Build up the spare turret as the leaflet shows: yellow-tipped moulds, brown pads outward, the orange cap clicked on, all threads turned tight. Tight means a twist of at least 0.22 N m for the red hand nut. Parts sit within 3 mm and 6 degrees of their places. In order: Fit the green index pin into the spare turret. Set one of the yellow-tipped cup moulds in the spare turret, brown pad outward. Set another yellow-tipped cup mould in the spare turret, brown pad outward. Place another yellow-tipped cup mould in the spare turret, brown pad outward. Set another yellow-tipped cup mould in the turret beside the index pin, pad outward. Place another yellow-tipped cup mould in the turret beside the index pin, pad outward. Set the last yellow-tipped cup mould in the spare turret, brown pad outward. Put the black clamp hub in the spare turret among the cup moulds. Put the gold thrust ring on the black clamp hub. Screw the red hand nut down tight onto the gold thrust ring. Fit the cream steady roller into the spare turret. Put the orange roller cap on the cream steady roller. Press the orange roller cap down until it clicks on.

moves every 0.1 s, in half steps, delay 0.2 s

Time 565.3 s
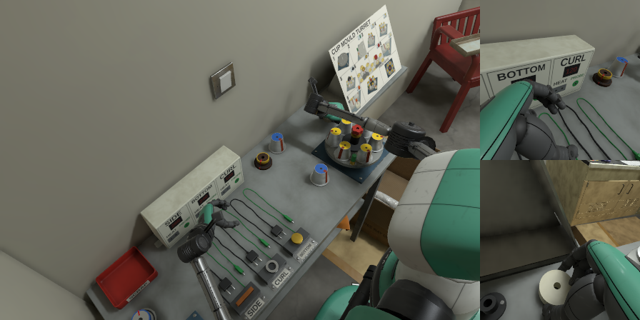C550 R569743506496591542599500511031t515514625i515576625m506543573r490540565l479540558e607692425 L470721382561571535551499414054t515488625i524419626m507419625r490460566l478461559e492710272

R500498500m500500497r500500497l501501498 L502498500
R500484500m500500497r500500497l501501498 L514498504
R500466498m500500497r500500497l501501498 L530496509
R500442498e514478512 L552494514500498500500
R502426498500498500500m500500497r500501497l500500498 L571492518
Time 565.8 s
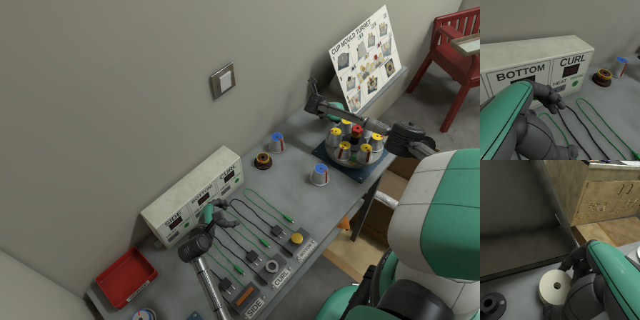C550 R569742507496591542599500511030t515514624i515575625m506543569r490540561l479540555e607692426 L471721382561571535551499414054t515488625i524419626m507419625r490460566l478461559e492710272

R512422492500490500500 L589490521500496500500
R521424483500478500500m500500497l500500498 L599490527
R539432469500470500500 L605490529502498500500
R551438458500464500500m500501498r499501499l500501499 L605488529502496500500
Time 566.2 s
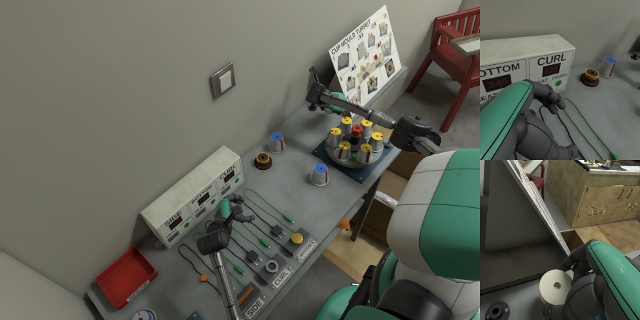C550 R570728506494591542599500514030t515514624i515575625m506543565r490541558l479541553e612687428 L485719386560571536553499415054t515488625i524419626m507419625r490460566l478461559e494713272

R557448452500462500500 L605490527500496500500
R556456448500462500500 L605490527
R556466446500462500500m500501500r500501499 L603492527500498500500
R558474448498460500500 L603492529500496500500
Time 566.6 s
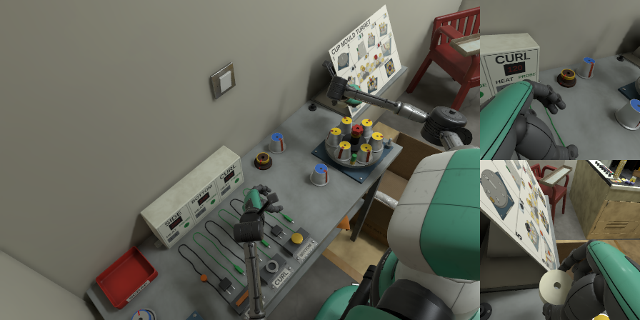C550 R579715498484590540593499537030t515514624i515575625m506544563r490542557l478541551e635681427 L507717392559571538555500416054t515488625i524419626m507419625r490460566l478461559e499718275

R558482446498460500500 L603492527500496500500
R558490446498462500500e580358427 L605490527500496500500
R558500446498462500500e565378416 L603490527
R560506448498462500500 L601492529500498500500e520498551
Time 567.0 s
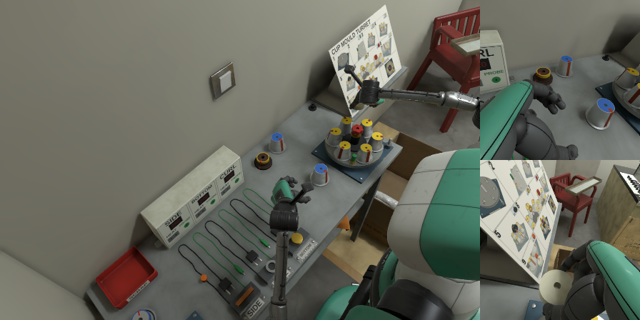C550 R590709487474590534579499562031t515514624i515575625m506545563r490542556l478542551e659658418 L529716398558571539557499418054t515488625i524419626m507419625r490460566l478461559e505722284

R560516446498462500500 L591494525500496500500e513494548
R558522448498462500500 L577496522
R556532450500462500500 L558496514
R555542452500462500500 L540498509
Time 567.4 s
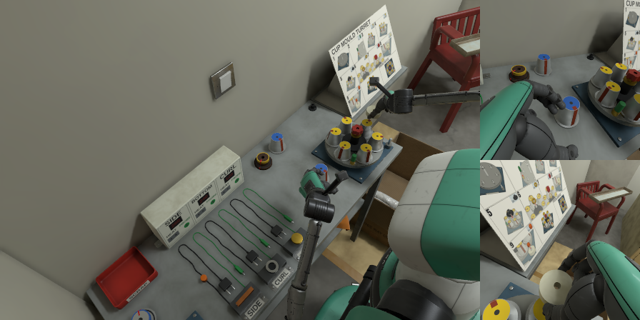C550 R602711475466591525559499581031t515514624i515575625m506545563r490542556l478542551e671635400 L550714404557571541559500419054t515488625i524419626m507419625r490460566l478461559e511722294

R545548457500466500500 L518500505
R535550465498470500500
R521546479498478500500
R512534492500484500500
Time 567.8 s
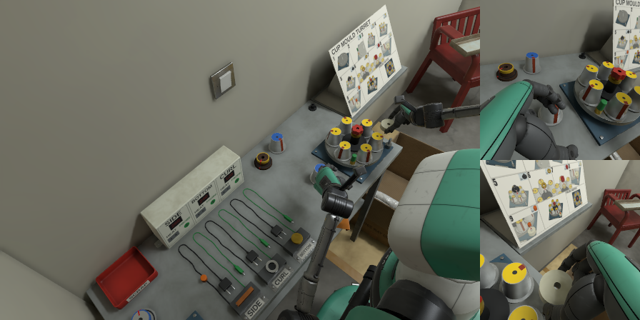C550 R613719465461591516535499594031t515514624i515575625m506545563r490542556l478542551e675628386 L559714407557571541559500419054t515488625i524419626m507419625r490460566l478461559e515723299

R504518496
R502506498
hold
hold
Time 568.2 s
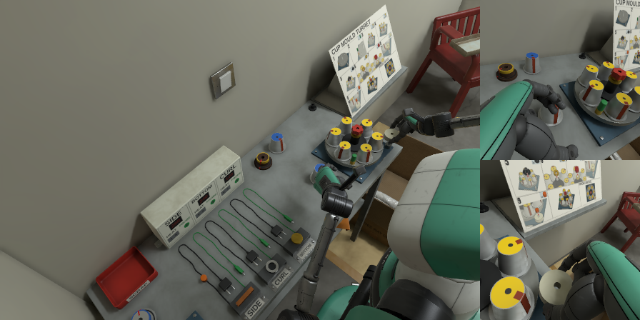C550 R616726462459591510523500597031t515514624i515575625m506545563r490542556l478542551e678631385 L559714407557571541559499419054t515488625i524419626m507419625r490460566l478461559e515723299

hold
hold
L502498498
L502496496
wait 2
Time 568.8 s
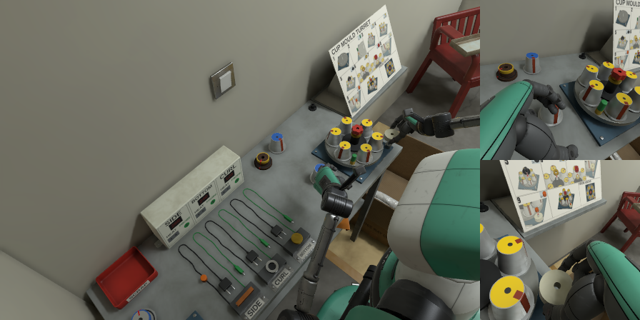C550 R616726462459591510523500597031t515514624i515575625m506545563r490542556l478542551e678631385 L559714407557571541559500419054t515488625i524419626m507419625r490460566l478461559e515723299

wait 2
R502500498498500500500
R502504498
R502508500
R500510500
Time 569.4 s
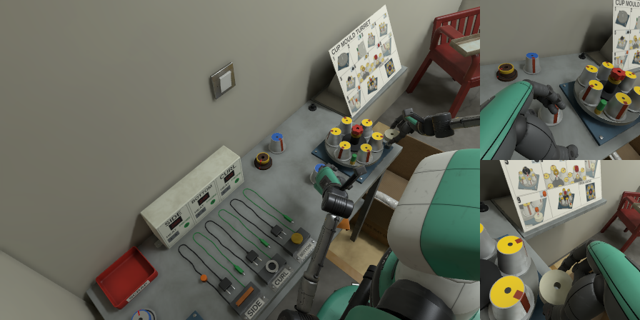C550 R617727461459591510523500597031t515514624i515575625m506545563r490542556l478542551e677631385 L559714406557571541559500419054t515488625i524419626m507419625r490460566l478461559e515723299

R500510500
R500510500500500498500
R500512500t502519497
R500512500
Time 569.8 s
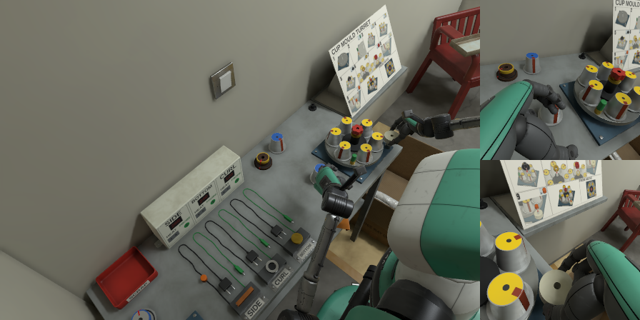C550 R617729461459591509523501597031t515514624i515575625m506545563r490542556l478542551e678633386 L559714406557571541559500419054t515488625i524419626m507419625r490460566l478461559e515723299

R500512500
R500510500
R500510500
R500510500
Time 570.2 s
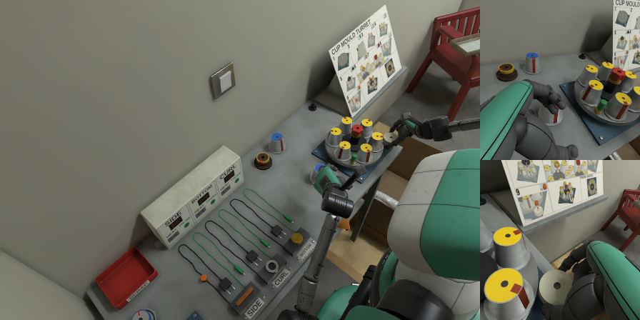C550 R617731461460591509523500597031t516514624i515575625m506545563r490542556l478542551e678634387 L559714406557571541559500419054t515488625i524419626m507419625r490460566l478461559e515723299

R500512500
R500512500
R500510500
R500508500
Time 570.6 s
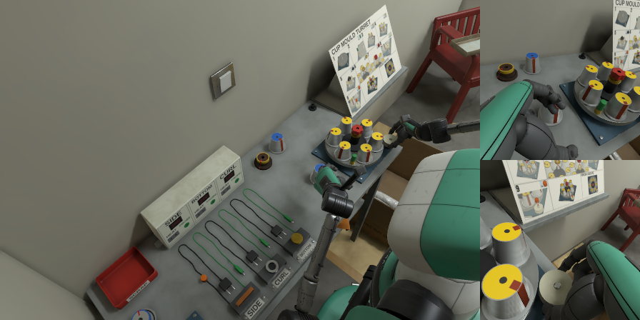C550 R617734461460591509523500597031t516514624i515575625m506545563r490542556l478542551e679637388 L559714406557571541559500419054t515488625i524419626m507419625r490460566l478461559e515723299

hold
hold
Rt501516498i502485497 L486496494500496500500
R498498500t500507499i500494499 L470494487500494500500
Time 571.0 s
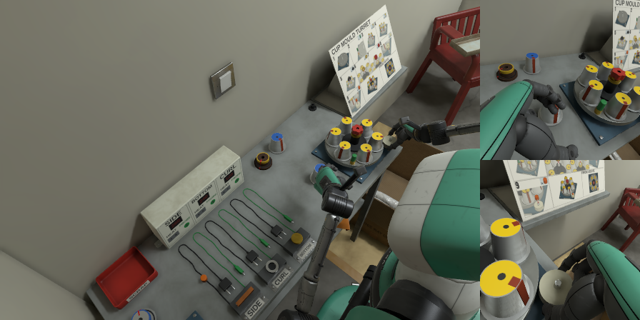C550 R617735461460591509523500597031t516514624i515575625m506545563r490542556l478542551e679638389 L559713406557571541559500419054t515488625i524419626m507419625r490460566l478461559e515723299

Rt500499500i500501500 L447490480500492500500
R498496500t500499500i500501500 L431486474500492500500e457488465
R500482498t500499500i500502500 L413482469500490500500e447482458
R500464498t500498500i500502500 L403478465500488500500e452484451
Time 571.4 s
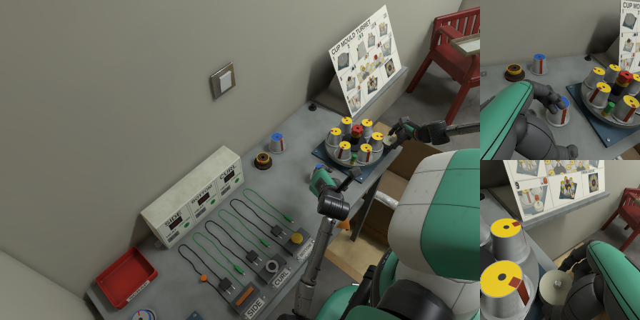C550 R617735461460591509524500597032t516513624i515576625m506545563r490542556l478542551e679638389 L553712404555571543562500422054t515488625i524419626m507419625r490460566l478461559e513723296

R500440500t500496500i500505500m500500501r500500501 L399478463500486500500e462486449
R500422500t500494500i500509500m500499505r500498503l500498504 L399478461500486500500
R502410498t500496500m500500506r500498506l500499503 L399478461500486500500
R500410498t500505500i500496500m500499510r500498509l501498508 L399480463500486500500
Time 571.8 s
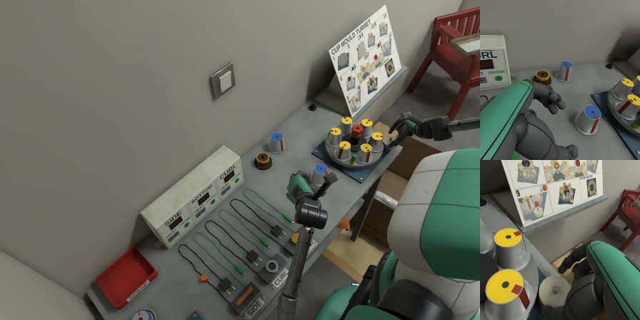C550 R617728461460591509524500597036t515510624i515579625m506545563r490542556l478542551e678632386 L533708397551571548569500427054t515488625i524419626m507419625r490460566l478461559e504720287

R496426498500498502500t500512500i500487500 L399480463500486500500
R490448498500494502500t500513500r500500504e475462473 L399480463500484500500
R472468495500486502500t500503500i500498500l500500501e500496486 L401480463500484502500
R448480490500480504500t500507499i501494499m500500499r500501498l500500499e514516500 L401478465500484502500
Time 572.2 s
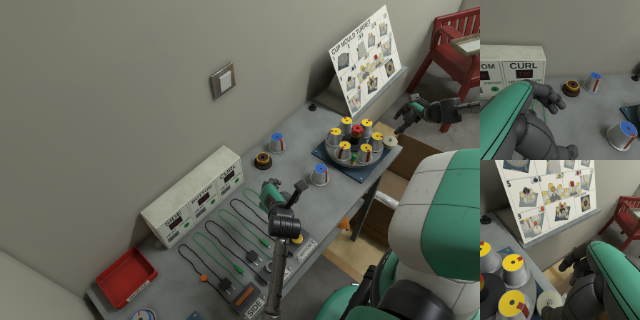C550 R617711461460591509523500597034t515512624i515579625m506544573r490540565l479539559e670616378 L512704389546571553576500435054t515488625i524419626m507419625r490460566l478461559e498716276

R423490482500476504500t500501500i500498500m500500501r500501500l500500499e526536515 L401478465500486500500
R403496475500472504500t500503500i500498500r500500501l501500500e525546531 L399480463500486500500
R395500471500468504500t500504500i500495500m500500499r500499500l501500500e513538544 L399480463500484500500
R393502467500468504500t500501500i500501500m499500500r500499500l500500501 L397480463500484500500
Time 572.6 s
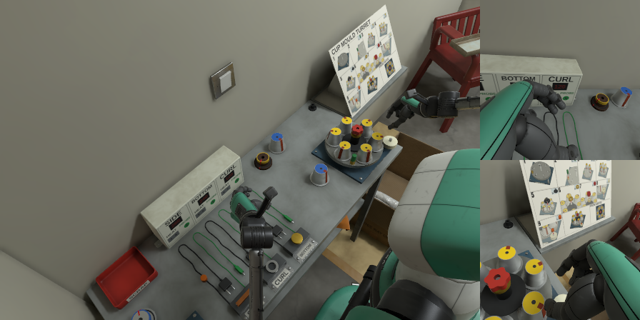C550 R606706459457590504511500599022t515521624i516571625m506544574r490541565l479539559e672618377 L490699382540571558582500443054t515488625i524419626m507419625r490460566l478461559e494712268

R393506465500466504500m499500500 L399480463500484500500
R395508463500466506500m500500501 L399480463500484502500
R397508463498466506500 L399478465500484502500
R397508461498466506500 L399478465500486500500
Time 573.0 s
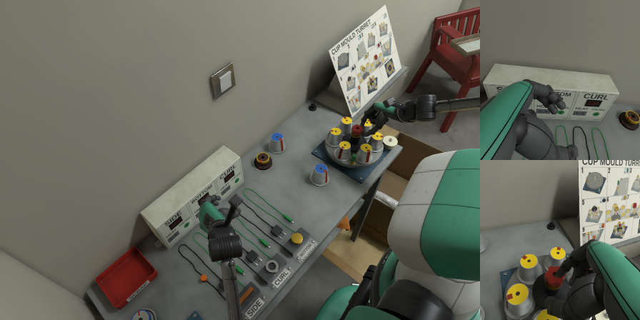C550 R584706451455589494487500599020t515522624i516571625m506544574r490540566l479539560e672625388 L468695374533571562588500453054t515488625i524419626m507419625r490460566l478461559e491708262

R397512457498464506500 L399480463500486500500e484472491
R397512455498464506500 L399480463500486500500
R399512455498464506500 L401478463500486500500
R400514453498464506500 L403480465500486500500
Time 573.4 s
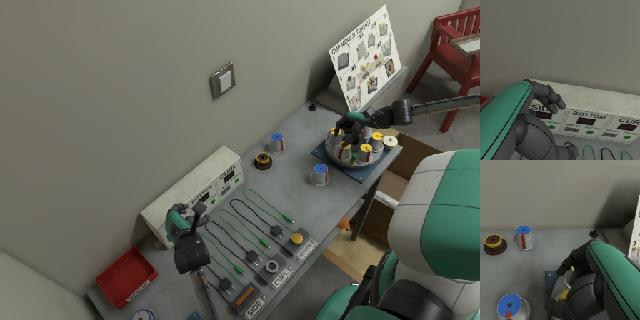C550 R562708442455587481462501593022t515521624i516573625m506544574r490540566l479539560e668635403 L447691366526571565593500462054t515488625i524419626m507419625r490460566l478461559e488703260

R400514451498464504500 L411482469500486502500
R400514449498464504500 L423486472500488502500
R402516445496466504500 L443490480500492500500
R402516443496466506500 L462492487500494500500
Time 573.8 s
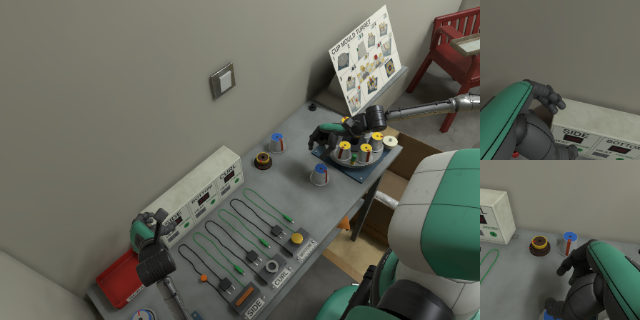C550 R541711432459585468440501580022t515521624i516573625m506544574r490540566l479539560e659656418 L426687359520571567596500472054t515488625i524419626m507419625r490460566l478461559e484698261

R402516439496466506500 L482496493
R404516437496466504500 L494498496
R406516433498466502500
R408516433498468504500
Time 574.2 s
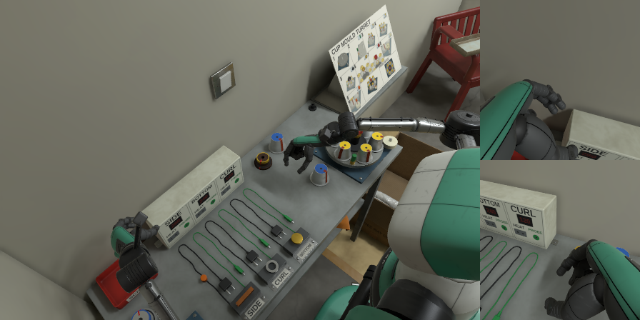C550 R521715420466583456422501562022t515521624i516573625m506544574r490540566l479539560e641686424 L417685356517571568597500476054t515488625i524419626m507419625r490460566l478461559e483695263

R410518431496470504500
R414520431496470502500
R416520427496472502500e399520483
R416520425496474502500
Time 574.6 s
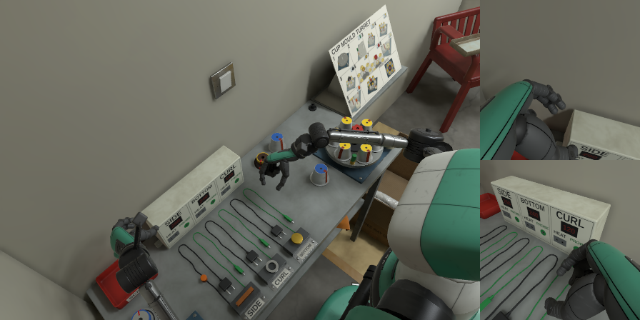C550 R502719405476581447409501542022t515521624i516573625m506544574r490540566l479539560e618699423 L417685356517571568597500476054t515488625i524419626m507419625r490460566l478461559e483695263

R418520423496476502500
R422520422498478502500
R425522418498486502500
R429522416498492502500
